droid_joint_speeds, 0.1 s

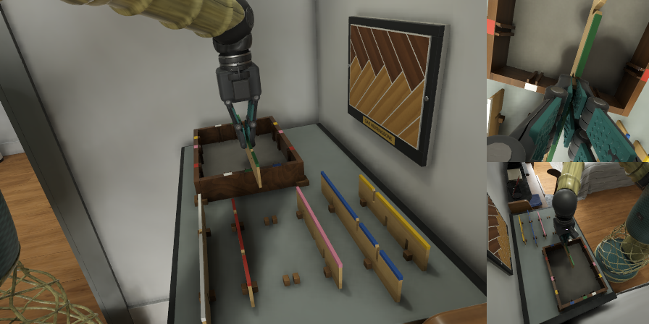R joints 123 15 62 92 -58 -74 -30, 742 72 138, 0 -2 -100, 100 7 0, 4. Torso joints 482. Camera 730 -582 410, 0 89 -45, 99 -6 -13

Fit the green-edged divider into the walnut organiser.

[-0.04, -0.41, 0.08, -0.26, 0.11, 0.01, 0.16, 1.00, -0.006]
